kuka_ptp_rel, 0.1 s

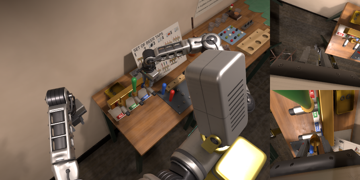R joints 109 30 -114 89 -73 77 144, 489 -141 185, 0 0 -100, 100 -2 0, 42. L joints 128 51 -110 84 -68 103 -149, 460 315 353, 0 0 -100, 0 -100 0, 34. Torso joints 476. Base. Camera 60 348 1052, 42 -38 -82, -70 -72 -3

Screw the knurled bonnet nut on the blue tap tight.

R: PTP_REL {A1 -0.76, A2 0.28, A3 1.16, A4 0.09, A5 -0.75, A6 0.73, A7 -11.21}
